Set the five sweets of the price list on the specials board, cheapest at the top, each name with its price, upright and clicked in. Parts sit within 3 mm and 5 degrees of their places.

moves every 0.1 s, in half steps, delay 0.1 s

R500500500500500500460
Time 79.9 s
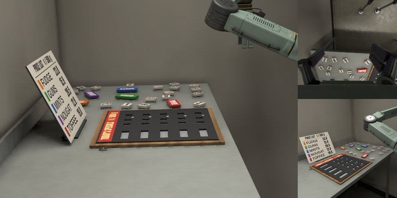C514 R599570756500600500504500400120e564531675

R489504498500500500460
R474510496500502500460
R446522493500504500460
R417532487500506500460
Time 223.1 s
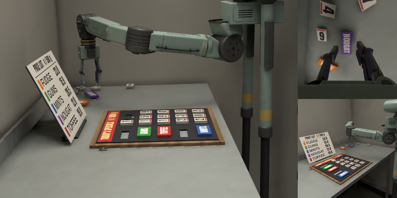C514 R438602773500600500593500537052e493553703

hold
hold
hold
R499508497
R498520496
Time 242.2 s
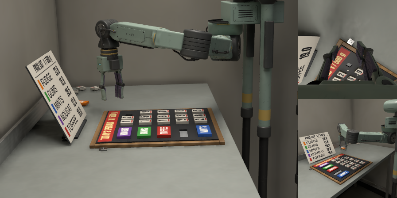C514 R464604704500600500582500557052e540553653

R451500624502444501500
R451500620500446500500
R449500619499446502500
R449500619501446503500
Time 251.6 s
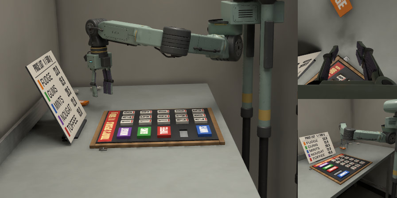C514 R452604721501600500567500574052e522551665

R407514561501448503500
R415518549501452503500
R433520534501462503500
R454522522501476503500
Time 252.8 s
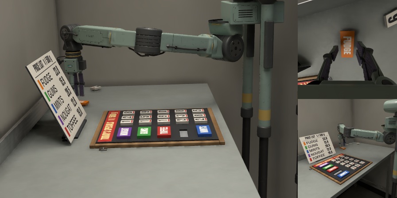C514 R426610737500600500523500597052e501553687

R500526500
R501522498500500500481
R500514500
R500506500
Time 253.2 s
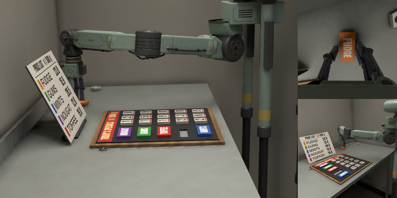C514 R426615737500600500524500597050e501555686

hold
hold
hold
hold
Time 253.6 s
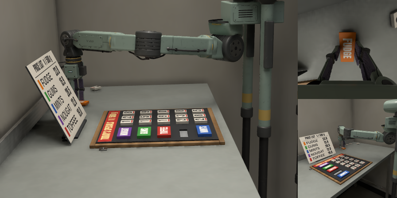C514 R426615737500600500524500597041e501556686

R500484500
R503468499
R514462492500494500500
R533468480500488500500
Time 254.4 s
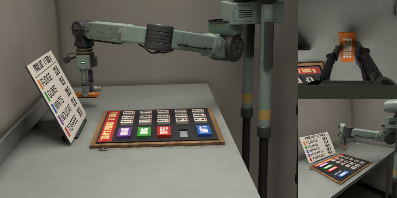C514 R441605729499600500505500600041e511549676

R606492424499458497500e598492423
R607496420499456497500e606494428
R604500416502456497500
R601500414502456497500
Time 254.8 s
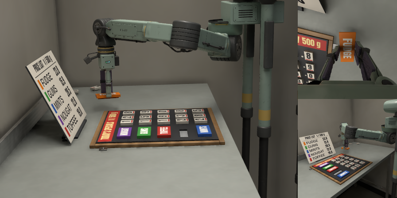C514 R463604712499600500474500597041e532546659

R597500409501456498500
R592500409499458497500
R589500407499458497500
R586500400499456497500
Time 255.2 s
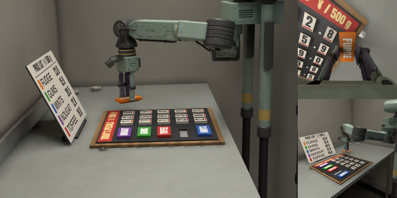C514 R483603694500600500446500584041e559545649

R585500394500456500500
R579500396500458500500
R573500394499458497500
R572500389499456497500e592510514
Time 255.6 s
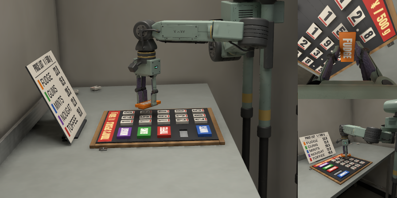C514 R501603672499600500422499563041e586545647

R568502387498456499500
R565504385498458499500
R558508383498458499500
R554514383500458500500
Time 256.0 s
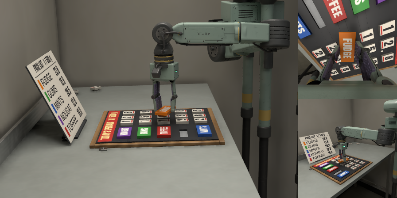C514 R515604648500600500406500535041e604547651

R548516389500460500500
R543518398498464499500
R530520423497474501500
R519522449497482501500
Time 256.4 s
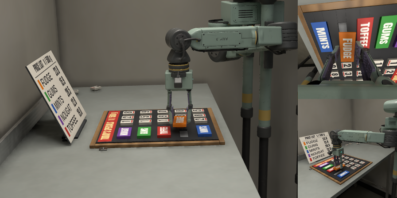C514 R525608625500600501400500507041e611549653

R506514478498492499500
hold
hold
R500500500
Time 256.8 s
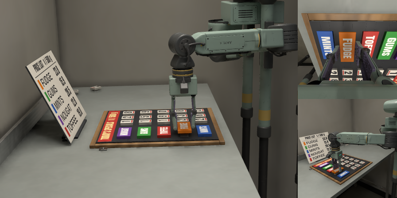C514 R527610621500600500400500502041e611551653

hold
R498506499
R498510499
R498514499
R497518501
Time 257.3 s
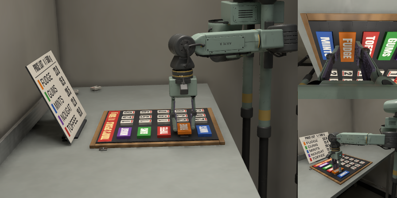C514 R527611620500600500400500502041e611551653

R499526502
R500532500
R500538500
hold
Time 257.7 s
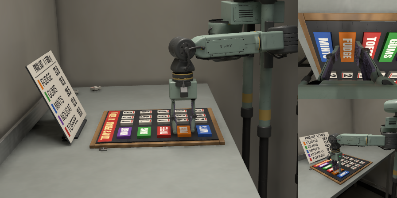C514 R527613620500600500400500502041e611553652

R500520500
R500502500
R500498500
R500496500
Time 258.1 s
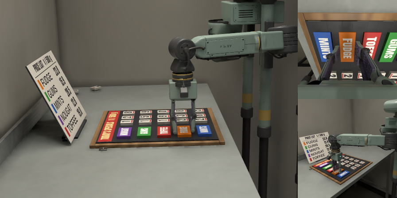C514 R527613620500600500400500502041e611552653

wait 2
R500498500500500500510
R500498500500500500508
hold
R500498500
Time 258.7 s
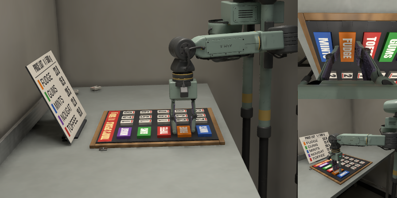C514 R527613620500600500400500502046e612552653

R500488500
R500476500
R500464496
R499456490500500500540
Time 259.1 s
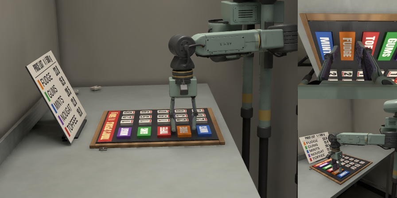C514 R527610620500600500400500502049e611551653

R498450480500500500540
R498444468500500500540
R498446457500500500540
R499448448500500500540
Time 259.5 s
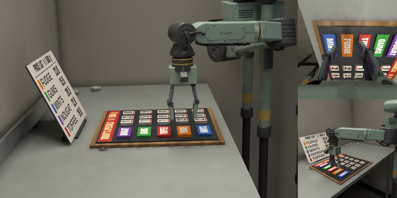C514 R526600616500600500400500502061e609546653

R498450441500500500540
R499454436500500500540
R499462436498500499533
R498468438
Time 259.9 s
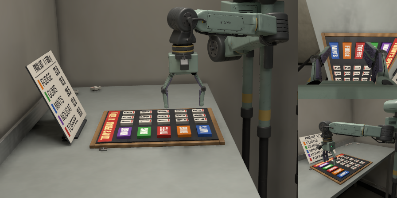C514 R526589604499600501400499502095e602542652

R499476448
R499482460
R500490472
R500494481
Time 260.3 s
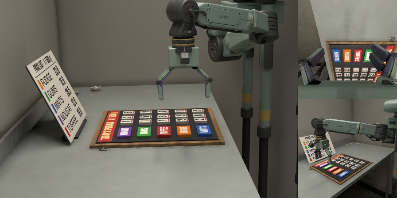C514 R526583593500600500400500502120e594540650

R501498491500500500500
hold
hold
hold
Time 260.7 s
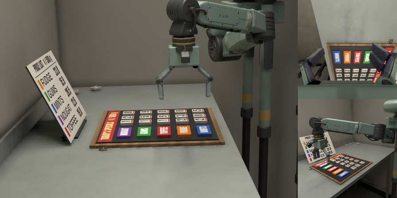C514 R526583590500600500400500502120e592540650

hold
hold
hold
hold
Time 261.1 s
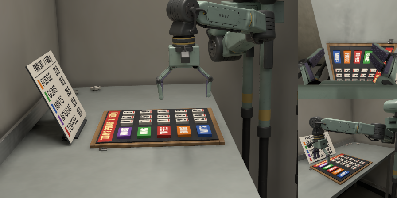C514 R526583590500600500400500502120e592540650

hold
hold
hold
hold
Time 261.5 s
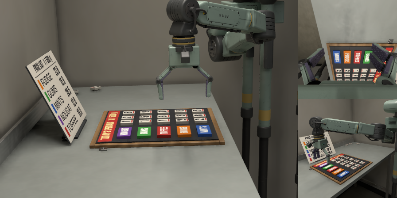C514 R526583590500600500400500502120e592540650

done
